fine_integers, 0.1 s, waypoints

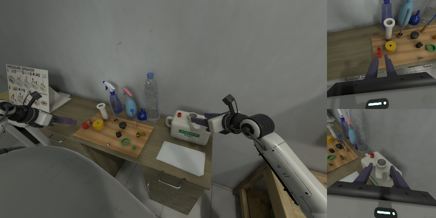R 582 148 190, 42 69 -59, 85 -52 0, 66. L 221 718 124, 59 13 -79, 23 -97 1, 24. Base. Head 36 40. Camera 139 49 594, 62 44 -64, 58 -81 0
58158,14818,18964,-21521,-12028,-10934,6617,22113,71819,12358,-28926,-3472,-9860,2363,0,0,0,6197,6988

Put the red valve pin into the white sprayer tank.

58167,14816,18964,-21523,-12019,-10936,6617,22083,72295,11965,-28792,-3686,-9849,2363,1,4,4,6178,6993
